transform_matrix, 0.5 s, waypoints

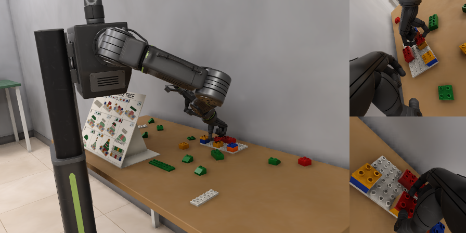R 495 -2 36, -3 2 -100, 95 31 -2, 17, tips 14 18 91, 14 58 91, 6 38 52, -8 36 47, -18 35 43. L 477 180 111, 1 0 -100, -45 89 0, 28, tips 13 -11 90, 13 -67 92, 5 -37 63, -8 -34 55, -18 -33 50. Base. Camera -147 -1202 506, 35 90 -25, 92 -38 -8
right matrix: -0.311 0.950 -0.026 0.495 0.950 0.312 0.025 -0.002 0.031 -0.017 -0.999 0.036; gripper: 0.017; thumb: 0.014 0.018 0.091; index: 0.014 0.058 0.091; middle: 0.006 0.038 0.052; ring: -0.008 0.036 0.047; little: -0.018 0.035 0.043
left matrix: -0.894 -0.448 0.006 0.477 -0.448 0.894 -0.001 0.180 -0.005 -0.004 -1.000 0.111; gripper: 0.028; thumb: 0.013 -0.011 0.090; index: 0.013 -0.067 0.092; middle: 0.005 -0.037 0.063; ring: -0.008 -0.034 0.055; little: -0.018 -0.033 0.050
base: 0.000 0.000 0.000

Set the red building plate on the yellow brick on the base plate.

right matrix: -0.315 0.946 -0.072 0.502 0.947 0.319 0.049 -0.004 0.069 -0.052 -0.996 0.026; gripper: 0.003; thumb: 0.014 0.030 0.087; index: 0.016 0.045 0.086
left matrix: -0.894 -0.447 0.005 0.477 -0.447 0.895 0.001 0.179 -0.005 -0.002 -1.000 0.111; gripper: 0.029; thumb: 0.012 -0.011 0.091; index: 0.013 -0.068 0.091; middle: 0.005 -0.037 0.062
